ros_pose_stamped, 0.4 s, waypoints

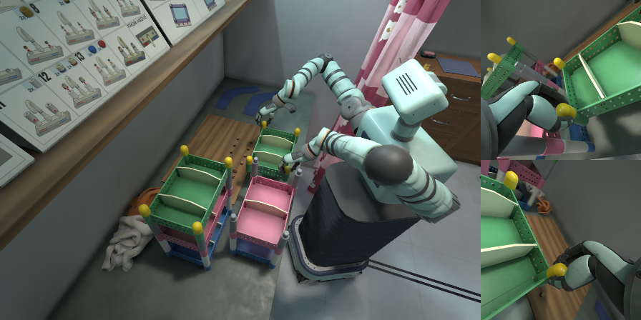R 454 -325 214, 3 2 -100, 100 -1 3, 18, tips 12 24 105, 20 55 106, 5 55 105. L 413 -39 218, 0 -1 -100, -100 9 0, 18, tips 13 -24 104, 21 -54 105, 5 -54 105. Base. Camera 693 498 935, -10 -64 -76, -99 12 3
right_pose: {position: {x: 0.4540, y: -0.3251, z: 0.2138}, orientation: {x: 0.711, y: 0.703, z: 0.020, w: 0.004}}
right_gripper: {position: 0.0179}
right_thumb: {thumb_x: 0.0122, thumb_y: 0.0244, thumb_z: 0.1047}
right_index: {index_x: 0.0198, index_y: 0.0547, index_z: 0.1058}
right_middle: {middle_x: 0.0055, middle_y: 0.0551, middle_z: 0.1051}
left_pose: {position: {x: 0.4133, y: -0.0386, z: 0.2181}, orientation: {x: 0.673, y: -0.739, z: 0.003, w: 0.001}}
left_gripper: {position: 0.0178}
left_thumb: {thumb_x: 0.0130, thumb_y: -0.0237, thumb_z: 0.1041}
left_index: {index_x: 0.0207, index_y: -0.0545, index_z: 0.1055}
left_middle: {middle_x: 0.0050, middle_y: -0.0538, middle_z: 0.1048}
base: {forward: 0.0000, left: 0.0000, turn_left: 0.000}

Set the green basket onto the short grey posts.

right_pose: {position: {x: 0.4539, y: -0.3248, z: 0.3026}, orientation: {x: 0.710, y: 0.703, z: 0.020, w: 0.004}}
right_gripper: {position: 0.0031}
right_thumb: {thumb_x: 0.0145, thumb_y: 0.0434, thumb_z: 0.0985}
right_index: {index_x: 0.0180, index_y: 0.0436, index_z: 0.1024}
right_middle: {middle_x: 0.0052, middle_y: 0.0476, middle_z: 0.1020}
left_pose: {position: {x: 0.4131, y: -0.0386, z: 0.3054}, orientation: {x: 0.674, y: -0.739, z: 0.001, w: 0.001}}
left_gripper: {position: 0.0031}
left_thumb: {thumb_x: 0.0141, thumb_y: -0.0400, thumb_z: 0.0991}
left_index: {index_x: 0.0188, index_y: -0.0437, index_z: 0.1025}
left_middle: {middle_x: 0.0049, middle_y: -0.0474, middle_z: 0.1025}
base: {forward: -0.0001, left: -0.0001, turn_left: 0.000}
